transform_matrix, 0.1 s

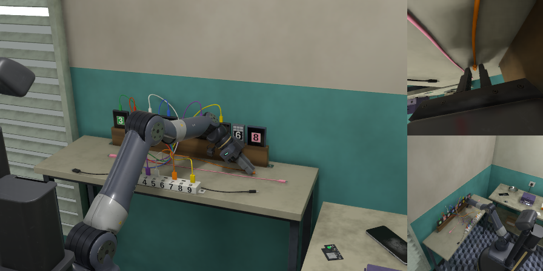R 629 -303 869, 4 -70 -71, 100 7 -1, 20. Base. Camera -868 -686 1639, 87 32 -38, 34 -94 -2
matrix: -0.053 0.998 0.042 0.629 0.708 0.067 -0.703 -0.303 -0.704 -0.008 -0.710 0.869; gripper: 0.020
base: 0.000 0.000 0.000

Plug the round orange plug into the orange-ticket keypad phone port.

matrix: -0.053 0.998 0.046 0.628 0.708 0.070 -0.703 -0.302 -0.705 -0.005 -0.710 0.865
